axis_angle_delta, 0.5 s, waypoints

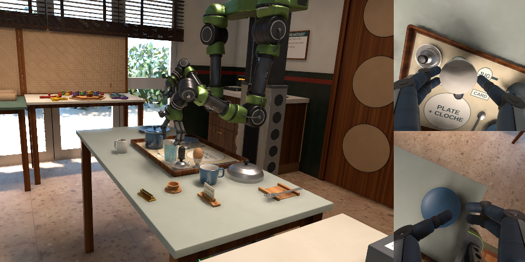R 242 -507 207, 22 -37 -90, -86 -51 0, 20, tips 0 -19 129, 12 18 130, -12 18 130. L 495 119 107, 9 3 -100, 26 -97 0, 66, tips 0 41 146, 12 -42 147, -12 -42 147. Base. Camera 1059 1275 448, -50 -84 -23, -86 50 5

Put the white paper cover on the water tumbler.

right position: 0.0 0.0 0.0; thumb: 0.0 0.0 0.0; index: 0.0 0.1 0.0; middle: 0.0 0.1 0.0
left position: 0.1 0.0 -0.4; rotation: -0.29 0.96 0.01 5.4; gripper: 7.2; thumb: 0.0 0.4 0.0; index: 0.0 -0.3 0.0; middle: 0.0 -0.4 0.0
base: 0.0 0.0 0.0
